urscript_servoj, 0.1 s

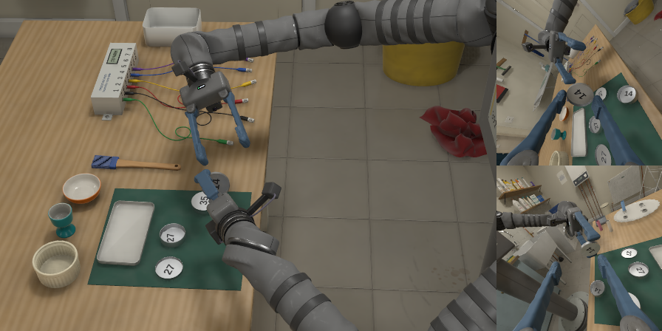R joints 65 31 -62 47 -82 116 -111, 603 -135 181, -29 91 -30, 92 18 -36, 77. L joints 48 32 -57 93 -99 39 -115, 617 -39 156, 34 -88 -32, -48 13 -87, 55. Camera 455 1013 1238, 6 -72 -69, -100 -4 -4
servoj([1.1426, 0.5330, -1.0757, 0.8257, -1.4291, 2.0174, -1.9427]) # right
rq_move(96) # right
servoj([0.8297, 0.5525, -0.9883, 1.6302, -1.7290, 0.6830, -1.9999]) # left
rq_move(143) # left

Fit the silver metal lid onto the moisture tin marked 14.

servoj([1.0859, 0.4987, -1.0103, 0.8600, -1.3775, 1.8783, -1.7897]) # right
servoj([0.6969, 0.5126, -0.8361, 1.5854, -1.4453, 0.6866, -2.3788]) # left
rq_move(160) # left
